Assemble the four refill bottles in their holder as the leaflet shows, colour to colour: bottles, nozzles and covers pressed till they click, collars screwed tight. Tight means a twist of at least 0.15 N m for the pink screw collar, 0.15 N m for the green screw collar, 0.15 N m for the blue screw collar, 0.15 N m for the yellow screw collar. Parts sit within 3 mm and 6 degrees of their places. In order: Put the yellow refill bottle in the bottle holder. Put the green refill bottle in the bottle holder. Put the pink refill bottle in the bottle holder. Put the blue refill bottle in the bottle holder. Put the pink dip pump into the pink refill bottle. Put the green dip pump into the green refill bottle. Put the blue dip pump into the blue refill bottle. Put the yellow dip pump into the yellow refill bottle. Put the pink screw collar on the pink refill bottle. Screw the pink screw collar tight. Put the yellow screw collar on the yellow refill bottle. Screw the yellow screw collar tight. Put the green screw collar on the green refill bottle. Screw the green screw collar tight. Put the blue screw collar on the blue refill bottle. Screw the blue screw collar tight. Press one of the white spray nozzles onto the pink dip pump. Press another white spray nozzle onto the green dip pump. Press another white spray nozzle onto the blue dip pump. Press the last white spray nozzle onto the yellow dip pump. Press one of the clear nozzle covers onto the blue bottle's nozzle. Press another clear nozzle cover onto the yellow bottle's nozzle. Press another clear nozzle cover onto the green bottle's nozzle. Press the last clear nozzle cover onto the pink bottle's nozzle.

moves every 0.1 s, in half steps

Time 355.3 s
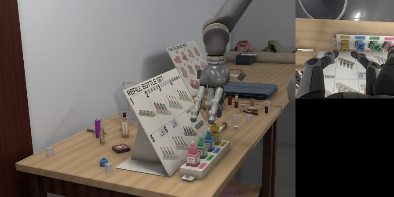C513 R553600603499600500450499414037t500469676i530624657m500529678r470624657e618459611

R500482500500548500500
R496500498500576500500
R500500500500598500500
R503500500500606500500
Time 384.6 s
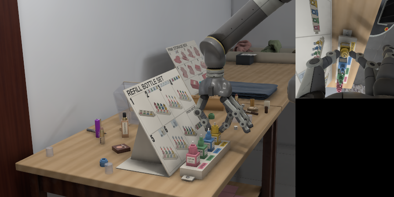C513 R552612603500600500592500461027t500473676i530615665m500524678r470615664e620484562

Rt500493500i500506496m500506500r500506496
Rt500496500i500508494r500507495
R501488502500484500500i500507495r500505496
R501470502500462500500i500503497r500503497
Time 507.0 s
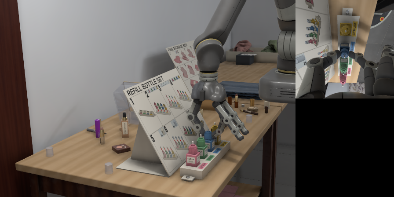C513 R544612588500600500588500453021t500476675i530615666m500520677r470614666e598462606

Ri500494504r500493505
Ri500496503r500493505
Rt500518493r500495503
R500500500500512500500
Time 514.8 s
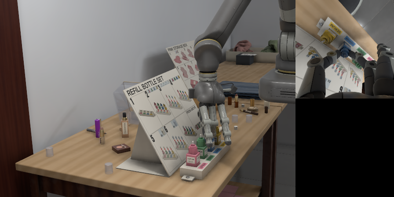C513 R544613588500600499511499401023t500476676i530603673m500522678r470600674e604465596

Rt500497500i500501499m500503500
R501500502500500500500t500496500i500502499m500504500r500502499
Rt500493500i500511493m500506500r500512493
Rt500495500i500515490r500516490
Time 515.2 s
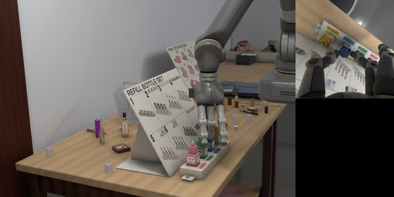C513 R544613588500600500504500400032t500471676i530607670m500526678r470606671e605465595

R500492500500490500500i500513490r500513491
R498476501500468500500i500510492r500507494
R500470500500442500500r500505496
R500482500500418500500r500505496
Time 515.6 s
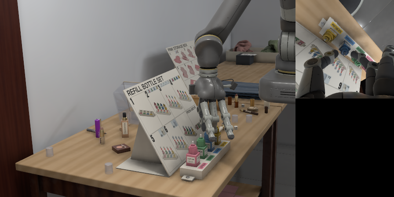C513 R544608588500600500528500404038t500468676i530620661m500529678r470617664e606463600

R500502500500402500500i500505496e483494524
R498516501500396500500r500505496
R500520500500410500500t500505500m500495500r500504496
R500518500500440500500
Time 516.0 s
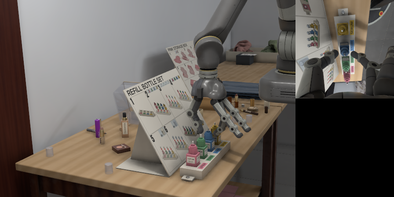C513 R544611588500600500586500449036t500469676i530624657m500528678r470622660e600462604

R500514500500470500500t500505500m500495500
R502506499500490500500t500505500m500495500
R500500500500498500500t500505500m500495500
Rt500505500m500495500
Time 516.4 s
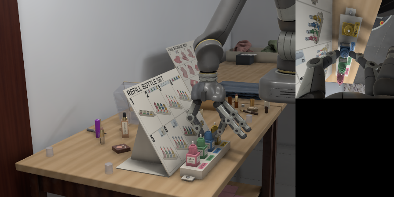C513 R544612588500600500592500462024t500475676i530625657m500522679r470621661e599463605

Rt500503499m500495498
Rt500510496i500496504m500484494r500501499
Rt500516493i500493506m500474488r500497502
Rt500519492i500493506m500471487r500494505
Ri500492506m500471487r500494505
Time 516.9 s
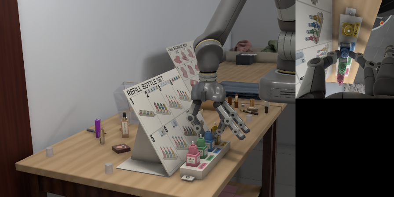C513 R544613588500600500592500461021t500477675i530619662m500521678r470615665e598463605

Ri500492506r500495503
Ri500492506r500496503
Ri500492505r500496503
Ri500492505r500495503
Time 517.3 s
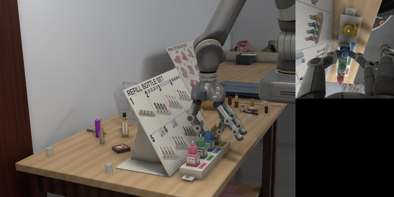C513 R544613588500600500592500461020t500477675i530610669m500521678r470610669e598463605

R501498502500510500500i500494504r500498501
R501498502500532500500i500493504e510502487
R500500500500560500500i500496502r500497501
R500500500500588500500
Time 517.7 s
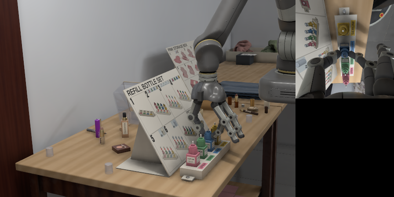C513 R544613588500600500580500440020t500477675i530601674m500521678r470606671e600463602

R501498502500604500500i500498501r500495503e520506468
R501498502500610500500i500497501r500494503
R500500500500592500500t500510497i500498501m500484494r500497501
R500498500500554500500t500501500i500501499m500498500r500502499
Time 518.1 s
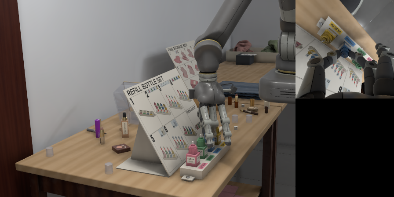C513 R544613588500600499514499401021t500477675i530598675m500521678r470599674e603465596

R500498500500522500500t500499500m500501500
R502500499500506500500t500498500i500502499m500502500
Rt500497499m500503499
Rt500494500i500506497m500507500r500505497
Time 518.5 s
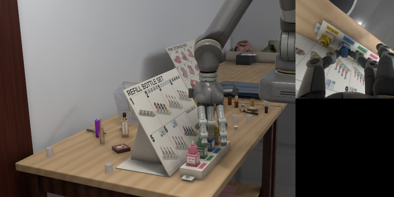C513 R544613588500600499504499400026t500474676i530601674m500523678r470603673e604465595

Rt500493500i500514491m500506500r500513491
R501498502t500496500i500516489r500514490
R500486503501484502500i500515489r500514490e509494505
R498470501501462502500i500511492r500510492e515486519
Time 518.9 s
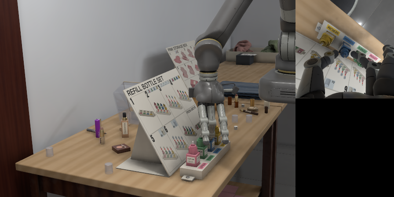C513 R544611588500600500509500400037t500468676i530617663m500529678r470618663e605465596

R500474500500436500500i500507494e504484530
R500490500500416500500r500503497e491490530
R500508500500408500500i500501499r500502498e481498524
R500520500502406499500t500502500m500498500
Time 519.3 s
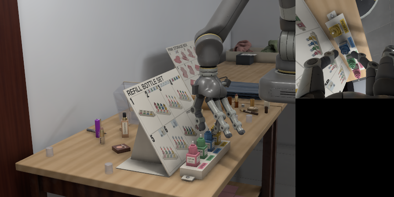C513 R544609588500600499564500423037t500469676i530620661m500529678r470624658e604462602

R500520500500428500500t500505500m500495500
R500516500500456500500
R501510502500480500500t500504500m500495500
Rt500504500m500495500
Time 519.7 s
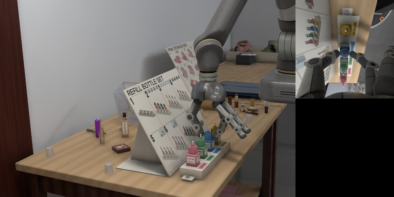C513 R544613588500600500588500453028t500473676i530623659m500524678r470624657e599463603

R500500500500500500500t500504500m500495500
Rt500504500m500499500
Rt500502499m500495498
Rt500509497i500499501m500484494r500495504
Rt500516494i500495504m500474489r500493506
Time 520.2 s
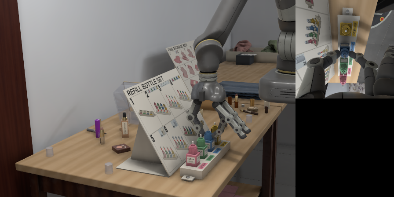C513 R544613588500600500589500454023t500476676i530622659m500521678r470623658e599463603

Rt500518493i500492507m500472488r500492506
Rt500519493i500492507m500472488r500492506
Ri500492506r500492506
Ri500493505r500492505
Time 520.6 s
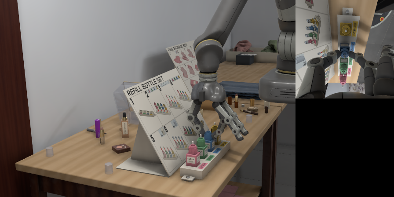C513 R544613588500600500589500453020t500477675i530613667m500520678r470614665e599463603

Rt500518493r500492505
Rr500492505
Ri500501499r500492505
R500498500500502500500r500492504
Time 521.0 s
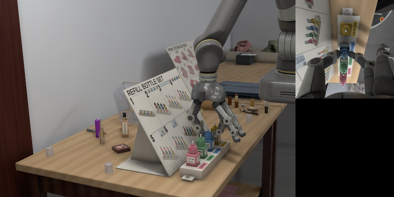C513 R544613588500600500589500453020t500477675i530606672m500520678r470604672e599463603

R500498500500520500500r500491504
R500500500500542500500
R500500500500570500500e514504476
R500500500500596500500
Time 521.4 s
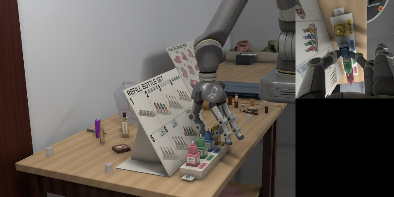C513 R544613588500600500569499428020t500477675i530603673m500520678r470595675e601464601

R500500500500604500500e520508465
R501500502500600500500t500515494i500505497m500476490
R500498500500568500500t500506498i500502499m500489497
R500498500500528500500t500499500i500499500m500501500
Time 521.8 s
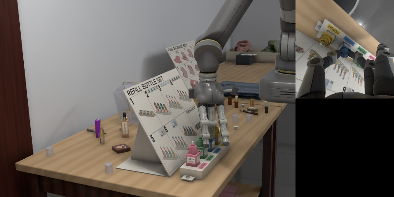C513 R544613588500600499510499401021t500477675i530604673m500520678r470595675e604466594

Rt500498500i500498501m500502500
Rt500497500m500503500
Rt500496500i500497502m500503500
Rt500494500i500509494m500506500r500512494
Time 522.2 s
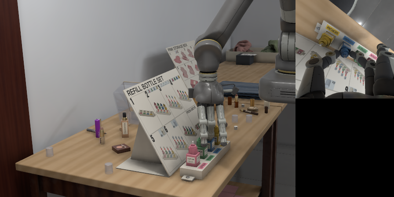C513 R544613588500600499504499400029t500472676i530602674m500525678r470595675e604466594

Rt500496500i500513491r500520489
R500496500500496500500t500497500i500515489
R500482500500476500500i500511491r500514490
R501470502500450500500i500510492r500511491e513482525
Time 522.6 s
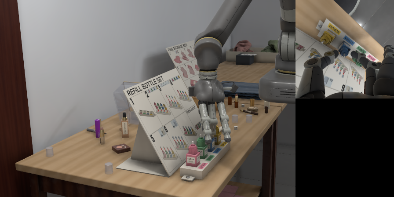C513 R544610587500600499518499402037t500469676i530618662m500529678r470617663e605464596

R501478502500424500500i500507494r500509493
R500496500501406502500
R497512500501398502500i500501499r500503498
R500520500500404500500t500505500m500495500e473504514
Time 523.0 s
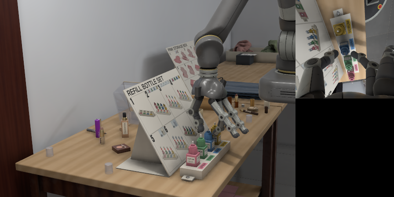C513 R544610588500600500579500438037t500469676i530621660m500529678r470625657e603462603

R501520502500430500500
R500516500500460500500m500495500
R500508500500484500500t500505500m500495500
Rt500505500m500495500
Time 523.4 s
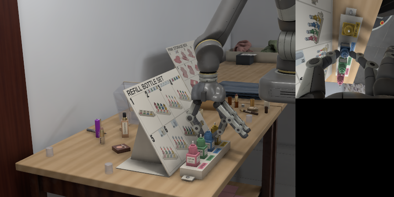C513 R544613588500600500592500462025t500474676i530623659m500523678r470625657e599463603

Rm500495500
Rt500501500m500497499
Rt500510496i500499500m500483493r500497502
Rt500519492i500496503m500470486r500494505
Rt500524489i500493506m500464481r500493506
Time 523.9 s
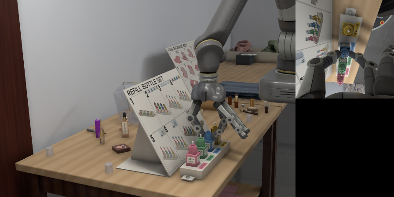C513 R544613588500600500592500461021t500476675i530618663m500521678r470622659e599463603

Rt500523490i500494505m500465482r500492506
Rt500523490i500495504m500464482r500492506
Ri500495503r500492506
Ri500496503r500492505
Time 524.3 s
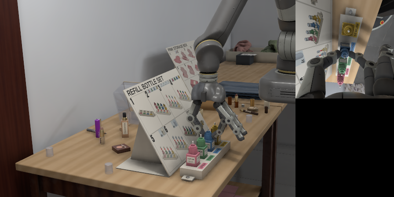C513 R544613588500600500592500461020t500477675i530610669m500520677r470612667e599463603

Rr500492505
Rr500492505
Ri500501499r500492505
R500498500500504500500
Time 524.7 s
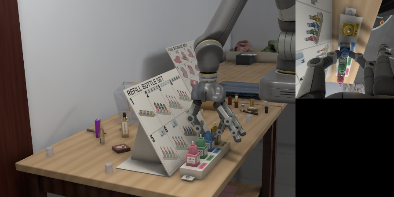C513 R544613588500600500592500461020t500477675i530608671m500520677r470603673e599463603

R500498500500522500500
R500498500500542500500
R500498500500548500500
R500498500500548500500e512502483
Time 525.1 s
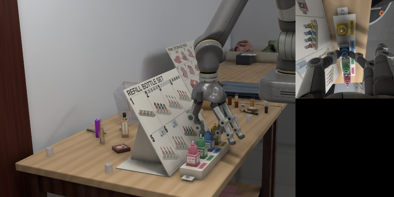C513 R544613588500600500579500438020t500477675i530603673m500520677r470599675e600464602

R500498500500550500500
R500498500500550500500
R500498500500550500500
R500498500500548500500
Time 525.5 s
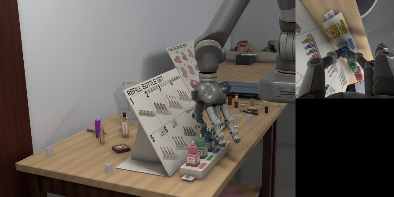C513 R544613588500600500550500413020t500477675i530603673m500520677r470599675e602464598

R501498502500546500500e513504481
R501498502500538500500
R500498500501522502500
hold
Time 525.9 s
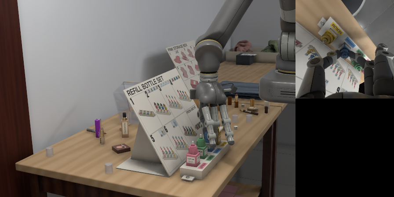C513 R545613588500600500525500403020t500477675i530603673m500520678r470599675e604465595

hold
R500500500500500500500
hold
hold
hold
R500500500
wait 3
Rt500521492m500468485
Rt500510497i500502499m500485495
Rt500499500i500501500m500500501
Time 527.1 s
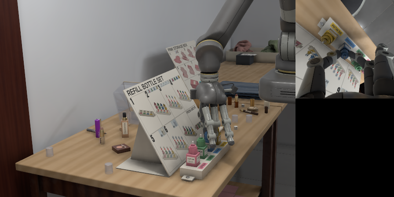C513 R545613588500600500525500403020t500477675i530603673m500520678r470599675e604465595

Rt500498500m500501500
Rt500497500m500502500
Rt500497499i500499501m500503499
Rt500497500i500501499m500504500r500503498
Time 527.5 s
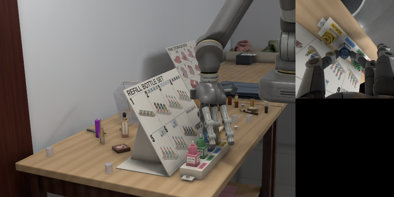C513 R545613588500600500525500403027t500473675i530603673m500524678r470599675e604465595

Rt500498500i500502499m500503500
Ri500511492m500502500r500513492
Ri500513491r500516490
Rt500499501i500512491m500501500r500516489
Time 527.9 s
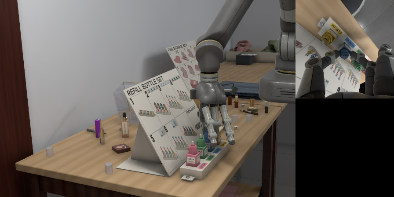C513 R545613588500600500525500403031t500472675i530612668m500526678r470614666e604465595

Ri500509493r500511491
Rr500508493
Rt500498500i500506494m500502500r500506495
R498482501t500490500i500506494m500510500
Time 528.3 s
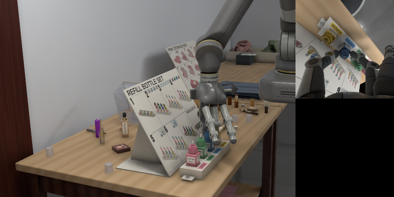C513 R545613588500600500525500403034t500470676i530620661m500528678r470624658e604465595

R494456499t500482500m500518500
R493430501500502500500t500476500i500503497m500524500
R495414504500504500500t500473500i500502499m500527500
R492406512500506500500t500476500m500522500
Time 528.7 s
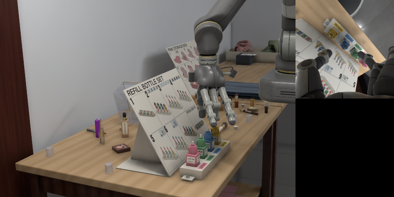C513 R544596588500600499523500403089t500444676i530626656m500556679r470624657e611459604

R485404520503508500500e527468576
R474410529504510499500e517476571
R468416539504512499500e514486551
R461424547503514500500
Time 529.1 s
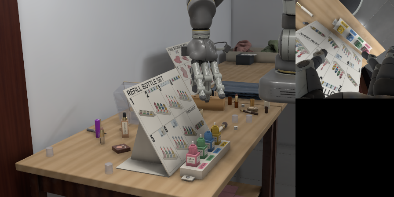C513 R538577595499600501515501401108t500433676i530625657m500565678r470624657e617454619

R455430552503514500500
R450440562504514499500
R447450567504514499500
R443458570504516499500
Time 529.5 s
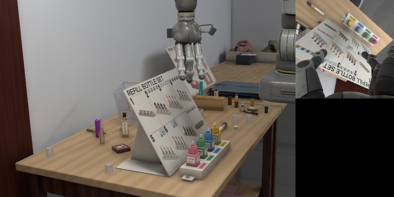C513 R526564609500600503504503400109t500433676i530625657m500565678r470624657e616453623

R443464573503516500500
R443472575503516500500e465512477
R443478578504516499500e457516470
R443486578504516499500e450520474
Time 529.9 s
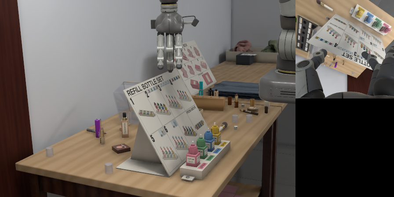C513 R514558626501600505491505401109t500432676i530625657m500565678r470624657e608456618

R442492581504516502500e445522480
R444496583504516502500
R447502580503516500500
R448510582503516500500
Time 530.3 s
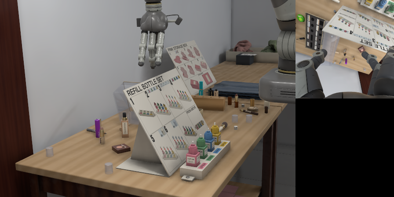C513 R501558645502600507479507403109t500432676i530625657m500565678r470624657e594461615

R449516583506516501500
R451524582504516502500e429540502
R454532579503516500500
R457544577503516500500
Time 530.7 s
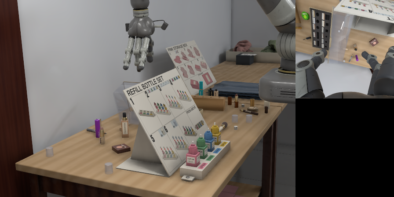C513 R491564663504599509467510406109t500432676i530625657m500565678r470624657e577470616

R460554571503516500500
R470562558504516502500
R477566542504514502500
R486560524503508500500e466536500
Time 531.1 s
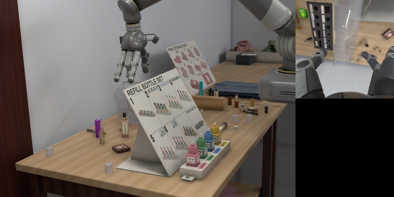C513 R484578675506599511456512411109t500432676i530625657m500565678r470624657e564481621

R493550511501506502500
R498530501
hold
R502500499
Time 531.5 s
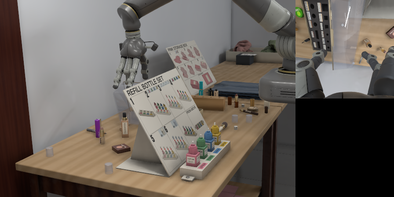C513 R484583676506599511455512412109t500432676i530625657m500565678r470624657e561484620

R500500500
hold
R501510502
R504524505
R505536506
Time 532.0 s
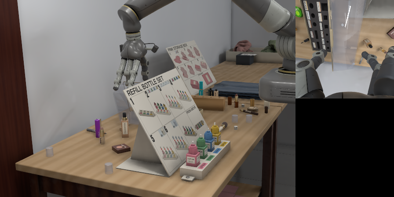C513 R484586676506599511455512412109t500432676i530625657m500565678r470624657e560485620

R504542507
R505536506
R504526505
R506510511497500503500
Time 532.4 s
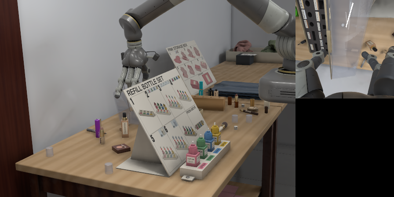C513 R485594677506599511455512412109t500432676i530625657m500565678r470624657e558487621

R510494518493500504500e506490516
R518478534485500507500e514476535
R528470552480500511500t500502500m500501500e521464560
R532470561482500510500t500506500i500499501m500493501e521468560
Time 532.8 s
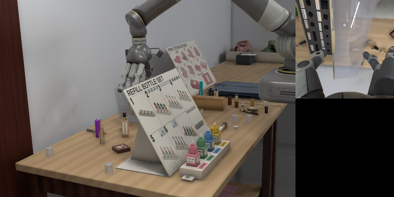C513 R488590684501600501454501411113t500433676i530625657m500569678r470624657e561482629

R531474563t500512500i500496503m500481501r500497503
R526480554502500499500t500518500i500493506m500469500r500493506
R524482548511500494500t500522499i500493506m500461497r500491508
R520488538t500516499i500492506m500471498r500492506
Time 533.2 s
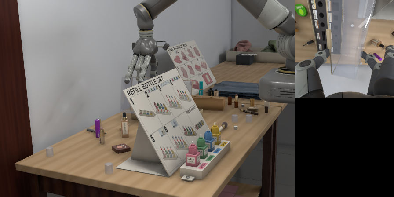C513 R494585695500600500455499411093t500443677i530619662m500559678r470619662e563479635

R517498530t500521498i500492506m500463496r500491506
R513510525500500500500t500515499i500492506m500474497r500494504
R511512522497500500500t500524495i500492505m500475494r500498501
R509516521497500500500t500518496i500497502m500484496r500503498
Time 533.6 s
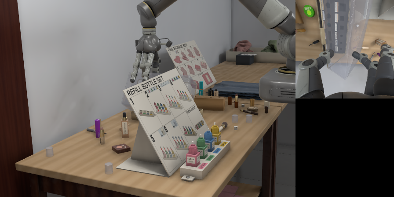C513 R497584701499600500455499411053t500456676i530609669m500532676r470604672e564478639

R511518522t500510499i500507495m500496500r500515489e492508509
R512522524t500493501i500513491m500513503r500514490e491510505
R513524528503500497500t500498501i500511492m500508503r500518486
R518528537498500501500t500490501i500506495m500515502r500513489
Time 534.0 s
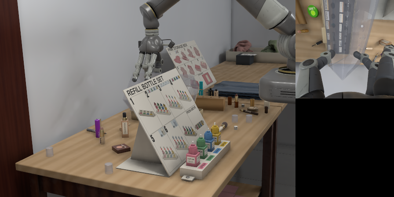C513 R500586707500600500454500411059t500457675i530618663m500539678r470616665e563479641

R524530548489500506500t500491501i500505495r500509492
R530536558484500508500t500492500i500505495m500508500
R531540560480500511500t500497500r500504496
R525538549482500510500t500501500
